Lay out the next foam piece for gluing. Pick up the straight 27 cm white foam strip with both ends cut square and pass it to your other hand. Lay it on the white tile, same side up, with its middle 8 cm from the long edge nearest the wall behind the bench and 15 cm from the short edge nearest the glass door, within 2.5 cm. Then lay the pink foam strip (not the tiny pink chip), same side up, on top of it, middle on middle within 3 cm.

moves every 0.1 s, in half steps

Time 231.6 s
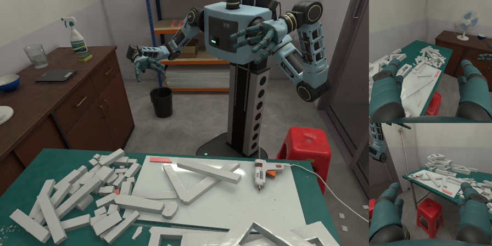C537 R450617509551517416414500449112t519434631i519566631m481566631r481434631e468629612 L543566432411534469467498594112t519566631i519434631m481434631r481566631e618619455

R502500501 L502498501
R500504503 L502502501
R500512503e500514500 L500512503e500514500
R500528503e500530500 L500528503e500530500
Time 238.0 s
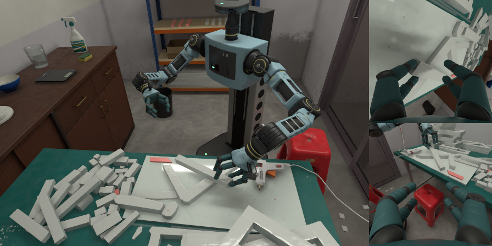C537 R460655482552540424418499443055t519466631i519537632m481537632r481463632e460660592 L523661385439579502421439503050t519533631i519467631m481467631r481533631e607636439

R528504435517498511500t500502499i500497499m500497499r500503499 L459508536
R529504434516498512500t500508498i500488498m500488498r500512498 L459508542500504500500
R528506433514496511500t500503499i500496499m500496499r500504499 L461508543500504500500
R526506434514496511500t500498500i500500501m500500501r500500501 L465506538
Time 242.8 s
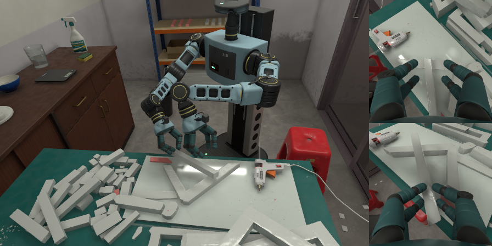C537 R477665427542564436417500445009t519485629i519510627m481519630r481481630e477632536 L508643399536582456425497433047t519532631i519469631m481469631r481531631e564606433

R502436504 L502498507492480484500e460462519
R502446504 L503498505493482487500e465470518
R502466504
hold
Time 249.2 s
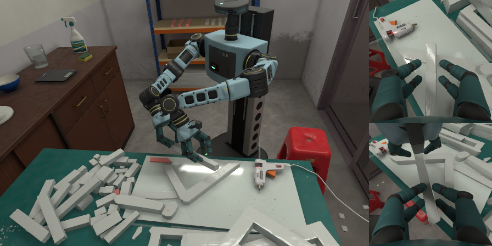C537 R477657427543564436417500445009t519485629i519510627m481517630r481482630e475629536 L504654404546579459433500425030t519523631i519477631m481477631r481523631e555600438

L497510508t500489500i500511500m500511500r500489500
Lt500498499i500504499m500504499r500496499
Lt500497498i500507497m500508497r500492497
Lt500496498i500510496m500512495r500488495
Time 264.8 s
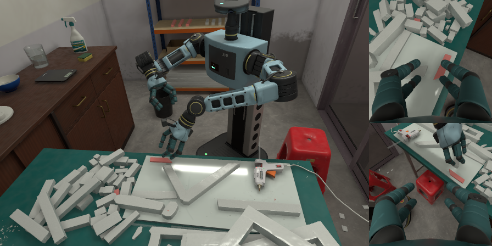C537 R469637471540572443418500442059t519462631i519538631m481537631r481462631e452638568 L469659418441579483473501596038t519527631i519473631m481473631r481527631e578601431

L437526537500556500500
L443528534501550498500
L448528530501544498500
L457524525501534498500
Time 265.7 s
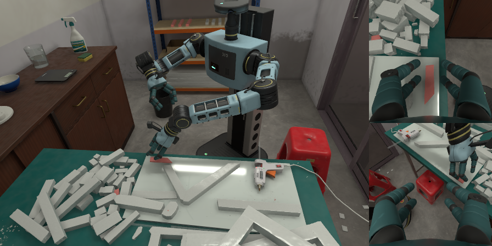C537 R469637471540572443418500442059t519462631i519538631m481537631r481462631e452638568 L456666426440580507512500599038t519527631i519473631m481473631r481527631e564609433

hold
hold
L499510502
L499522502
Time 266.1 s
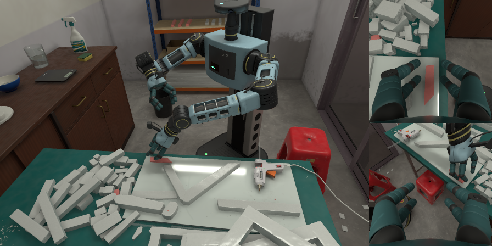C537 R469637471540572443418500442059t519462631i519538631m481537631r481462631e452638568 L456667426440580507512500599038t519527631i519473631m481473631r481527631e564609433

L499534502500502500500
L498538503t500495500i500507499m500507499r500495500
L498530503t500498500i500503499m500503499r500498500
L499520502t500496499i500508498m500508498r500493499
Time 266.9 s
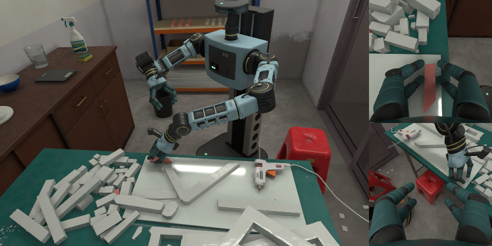C537 R469637471540572443418500442059t519462631i519538631m481537631r481462631e452638568 L455674426440580508513500599023t519520631i519482631m481480631r481520631e562613433

Lt500496500i500503500m500504500r500496500
Li500504499m500504499r500496499
Lt500494498i500509497m500510497r500491497
L499502504t500492497i500513495m500514495r500486495
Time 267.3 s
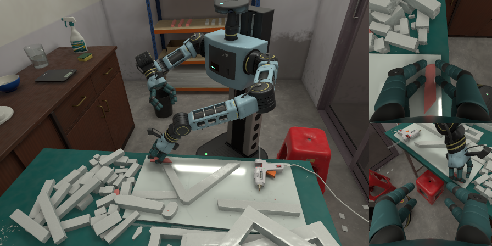C537 R469637471540572443418500442059t519462631i519538631m481537631r481462631e452638568 L455674426440580508513500599011t519514630i519488630m481484630r481516630e562613433

L491502505t500494498i500509497m500511497r500490497
L480502509t500503501i500494502m500499501r500500501
L470502512m500496502r500504502
L462502516t500505502m500493502
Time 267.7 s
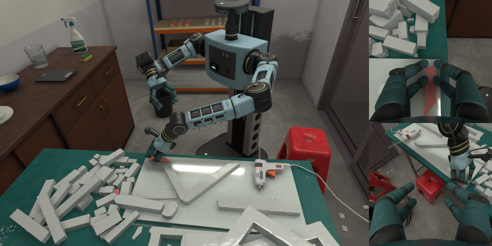C537 R469637471540572443418500442059t519462631i519538631m481537631r481462631e452638568 L451674427440580508513500599012t519515630i519487630m481487630r481514630e559613434

L458502515m500494502r500505502
L458502515m500496502r500504502
L463502514m500497501r500504502
L470502512
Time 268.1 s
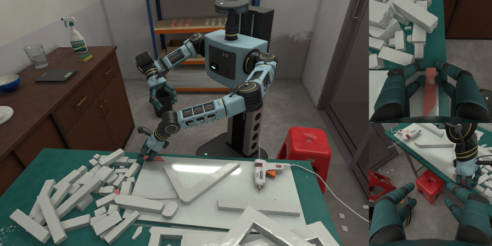C537 R469637471540572443418500442059t519462631i519538631m481537631r481462631e452638568 L444674429441580508513500599015t519516631i519485631m481483631r481517632e552614438

L481502508
L491502505t500506500i500493500m500492500r500505499
Lt500509500i500490500m500488500r500507499
Lm500487500
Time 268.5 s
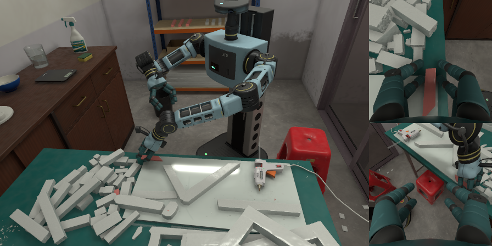C537 R469637471540572443418500442059t519462631i519538631m481537631r481462631e452638568 L442674430440580508513500599028t519522631i519478631m481478631r481522632e549615439

Li500495500m500488500
L502500501
hold
Lm500497501
Lm500499501
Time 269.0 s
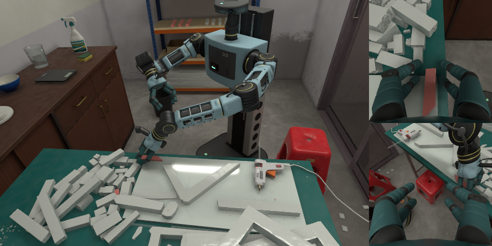C537 R469637471540572443418500442059t519462631i519538631m481537631r481462631e452638568 L442674430440580508513500599034t519525631i519475631m481470631r481525631e549615439

Lm500500501
Lm500501501
Lm500502501
Lm500503501
Lm500503500
Lm500504500
L499500504m500504499
L491498505500504500500m500505499
L484496508500506500500m500505499
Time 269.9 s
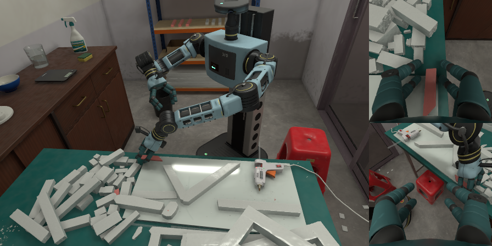C537 R469637471540572443418500442059t519462631i519538631m481537631r481462631e452638568 L442674430440580508514500599034t519525631i519475631m481474631r481525631e549615439

L481498508500508500500
L485500506t500495500i500505500m500506500r500494500
L491504505
L498506503t500495500
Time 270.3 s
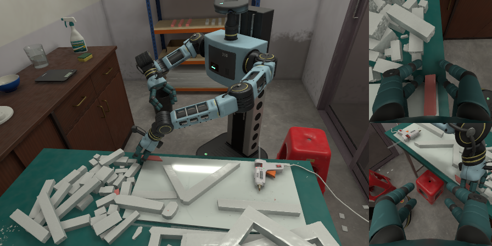C537 R469637471540572443418500442059t519462631i519538631m481537631r481462631e452638568 L439674431441580510517500599028t519522631i519478631m481479631r481522631e545616441

Lt500495500i500505500m500504500r500495500
Lt500498499i500503499m500503499r500496499
Lt500495498i500508497m500509497r500491497
Lt500493497i500512496m500513495r500487495
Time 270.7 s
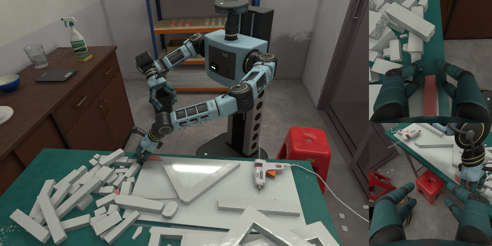C537 R469637471540572443418500442059t519462631i519538631m481537631r481462631e452638568 L439675431441580510517500599018t519517630i519483630m481482631r481518631e545617441

Lr500487495
Lm500512496
Li500503499
L500496503i500501500m500510497r500490497
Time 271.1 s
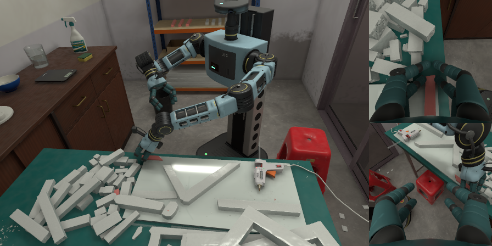C537 R469637471540572443418500442059t519462631i519538631m481537631r481462631e452638568 L439675431441580510517500599002t519511628i519493627m481484630r481516630e545617441

L500488503t500506503i500490504m500499501r500501501
L502474501i500490504r500502501
L502456501m500498501r500502501
L502440501m500499501
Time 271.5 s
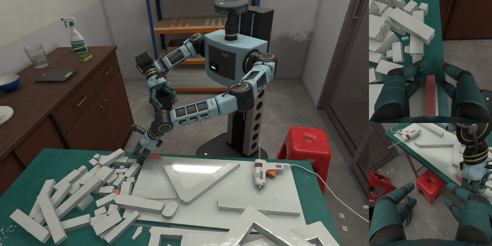C537 R469637471540572443418500442059t519462631i519538631m481537631r481462631e452638568 L438671431441580510517500599016t519516631i519485631m481483631r481517631e546615441

L503438502e500470500
L503444502e502472501
L503464502500502500500r500499500e500482503
Lm500502499
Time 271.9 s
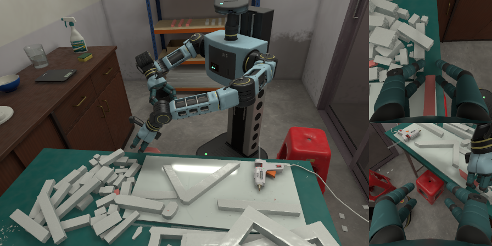C537 R469637471540572443418500442059t519462631i519538631m481537631r481462631e452638567 L438662431441580510517500599018t519517631i519483631m481482632r481518631e546610441

hold
hold
hold
Lr500498499
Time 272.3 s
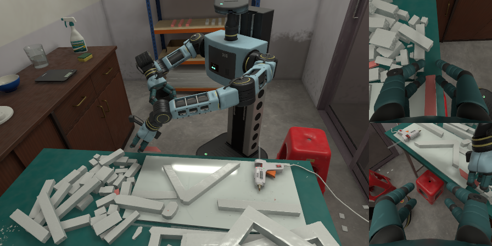C537 R469637471540572443418500442059t519462631i519538631m481537631r481462631e452638567 L438661431441580511518500598018t519517631i519483631m481483631r481518632e546610441

hold
Lm500502499
Lr500498499
hold
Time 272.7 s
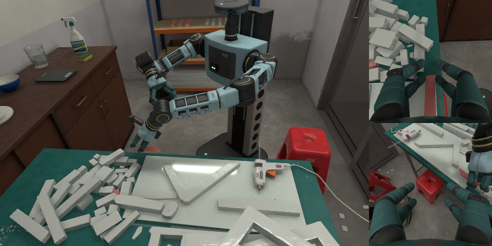C537 R469637471540572443418500442059t519462631i519538631m481537631r481462631e452638567 L439661431441580511518500598018t519517631i519483631m481483631r481517631e546610441

hold
L518494494499488502500
L535490484500476503500m500502500
L561484472500458503500r500498500
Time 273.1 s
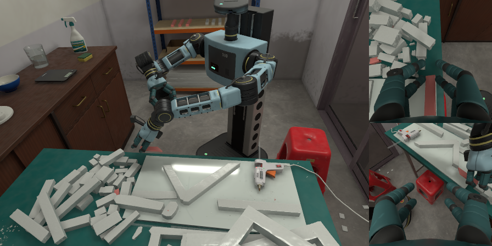C537 R469638471540572443418500442059t519462631i519538631m481537631r481462631e452638567 L441661430440580507511501599018t519517631i519483631m481483631r481517631e550608439

L578480462501446506500
L592480455499436504500
L598484453500430503500r500497499
L600490451502426501500
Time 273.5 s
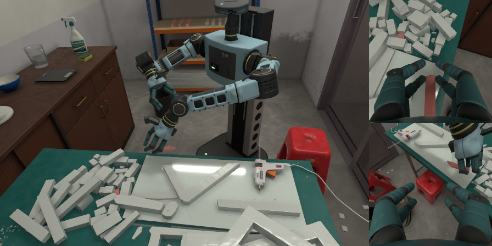C537 R469637471540572443418500442059t519462631i519538631m481537631r481462631e452638567 L456658421439578484475500597018t519517631i519483631m481483631r481517631e565599434

L601494450502424501500
L601498447500424500500m500503499
L601498447500424497500e539502493
L599498446500424497500
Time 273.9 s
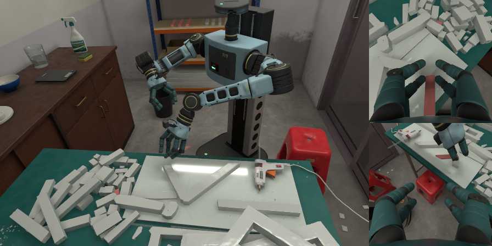C537 R469637471540572443418500442059t519462631i519538631m481537631r481462631e452638567 L474657411452577459434499575018t519517631i519483631m481483631r481517631e575596433

L599498446500424497500
L599500446498422499500
L600498444498422499500
L599498446500422497500
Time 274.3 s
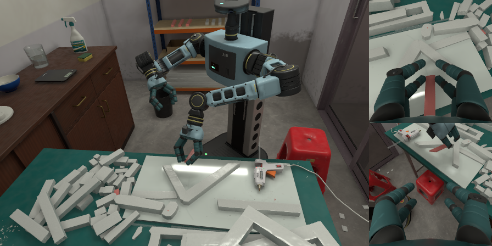C537 R469637471540572443418500442059t519462631i519538631m481537631r481462631e452638568 L492657401475578442407499538018t519517631i519483631m481483631r481517631e581597432

L599498443500424497500
L599498443500424497500
L599498443500424497500r500498500
L600498444500422497500
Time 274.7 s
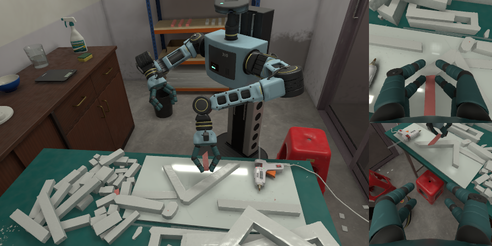C537 R469637471540572443418500442059t519462631i519538631m481537631r481462631e452638568 L511657390504578437400499492018t519517631i519483631m481483631r481517631e583598432

L600498444500422497500
L601498443500422497500
L599498443500424497500
L599498443500424497500
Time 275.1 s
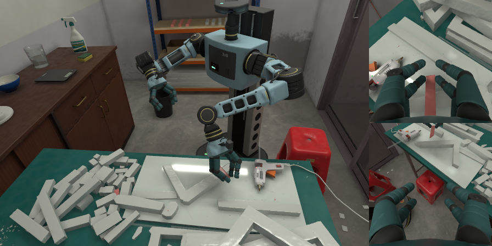C537 R469637471540572443418500442059t519462631i519538631m481537631r481462631e452638568 L529657380532578446415499448018t519517631i519483631m481483631r481517631e583600432

L597498444500426497500
L591502449500432497500
L584506452500438497500r500498499
L575510457500442497500
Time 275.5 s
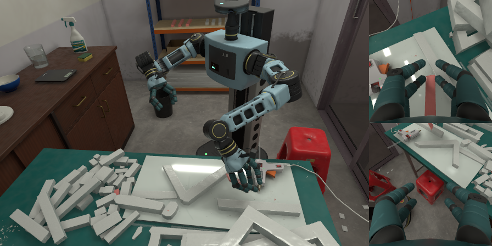C537 R469637471540572443418500442059t519462631i519538631m481537631r481462631e452638568 L546658370552578465444500417018t519517631i519483631m481483631r481517631e581602431

L569514461498446499500
L563514466498452499500
L559514467500458497500
L547512476500466497500
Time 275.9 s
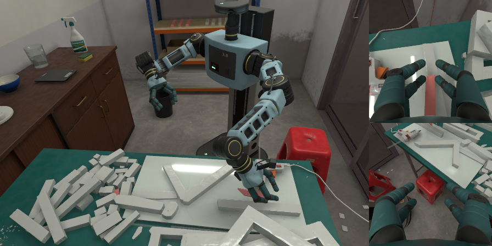C537 R469637471540572443418500442059t519462631i519538631m481537631r481462631e452638568 L558661363561577483473500404018t519517631i519483631m481483631r481517631e574607431

L532508485498476499500
L518504494498486499500
hold
hold
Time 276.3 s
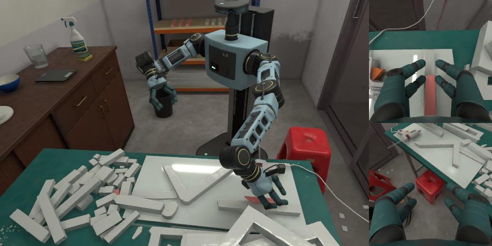C537 R469637471540572443418500442059t519462631i519538631m481537631r481462631e452638568 L562662361564576490484500401018t519517631i519483631m481483631r481517631e567611432

hold
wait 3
L501496506
hold
L502496507m500502500
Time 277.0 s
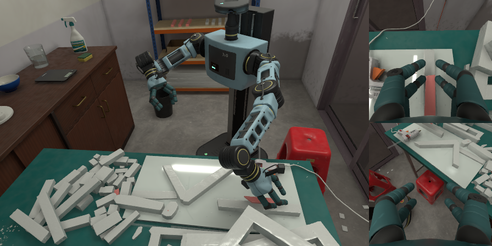C537 R469637471540572443418500442059t519462631i519538631m481537631r481462631e452638568 L562662361564576490484500401018t519517631i519483631m481483631r481517631e567611432

hold
hold
hold
L501508506
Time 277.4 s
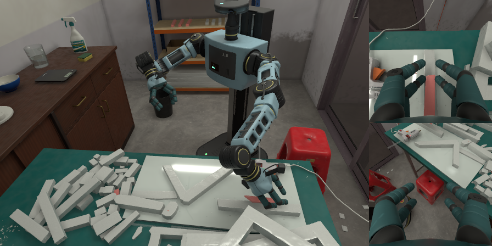C537 R469637471540572443418500442059t519462631i519538631m481537631r481462631e452638568 L562662361564576490484500401018t519517631i519483631m481483631r481517631e568610432

L499518507500498500500
L501526508m500502499
L501526506
L503520505499498502500
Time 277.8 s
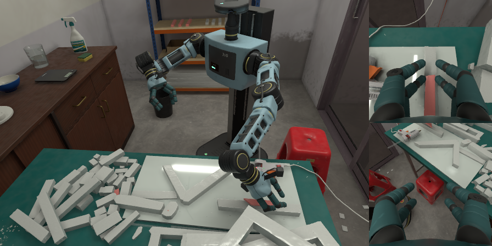C537 R469637471540572443418500442059t519462631i519538631m481537631r481462631e452638568 L562667362564576490485500401018t519517631i519483631m481483631r481517631e567612432

L502512504t500506500i500494500m500496499r500504499
Lt500517500i500483500m500482499r500518499
L501498506500500500500m500479499r500521499
Lm500486500r500514500
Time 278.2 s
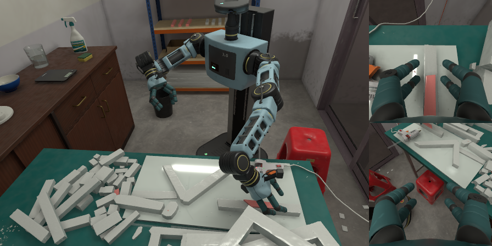C537 R469637471540572443418500442059t519462631i519538631m481537631r481462631e452638568 L562668362564577491485500401046t519532631i519469631m481468631r481532630e567613432

Lm500495500r500505500
hold
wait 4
L502476504
L502450507
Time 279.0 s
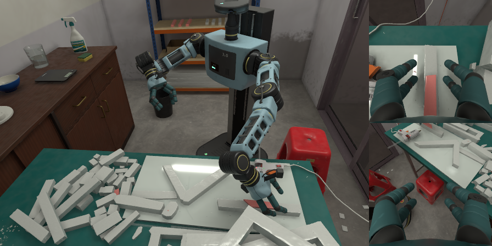C537 R469637471540572443418500442059t519462631i519538631m481537631r481462631e452638568 L562667362564577491485500401052t519534631i519466631m481466631r481534631e567613432

L504422518
L505406532
L508396547
L511396557
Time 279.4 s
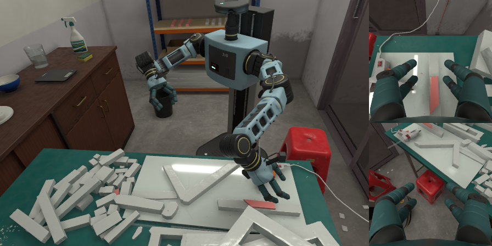C537 R469637471540572443418500442059t519462631i519538631m481537631r481462631e452638568 L563652366563577490485500401052t519534631i519466631m481466631r481534631e576604431

L509410556
L508430547e535464507
L505458529
L503480515
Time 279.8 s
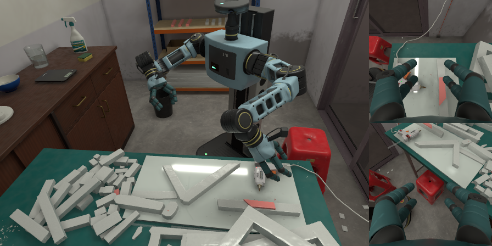C537 R469637471540572443418500442059t519462631i519538631m481537631r481462631e452638568 L564639374563577490485499401052t519534631i519466631m481466631r481534631e585597432

hold
hold
hold
hold
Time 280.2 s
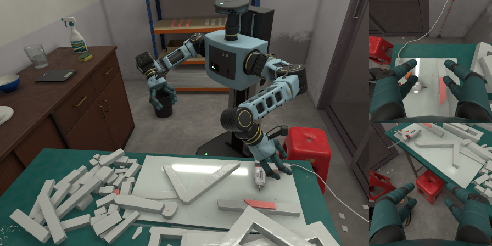C537 R469637471540572443418500442059t519462631i519538631m481537631r481462631e452638568 L564638374564577491485500401052t519534631i519466631m481466631r481534631e585597432

hold
hold
hold
hold
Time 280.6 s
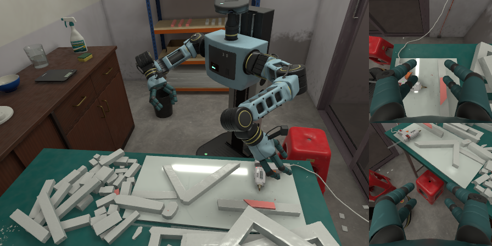C537 R469637471540572443418500442059t519462631i519538631m481537631r481462631e452638568 L564638374564577491485500401052t519534631i519466631m481466631r481534631e585597432

hold
hold
hold
hold
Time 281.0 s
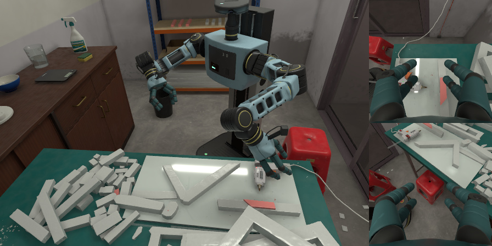C537 R469637471540572443418500442059t519462631i519538631m481537631r481462631e452638568 L564638374564577491485500401052t519534631i519466631m481466631r481534631e585597432

done
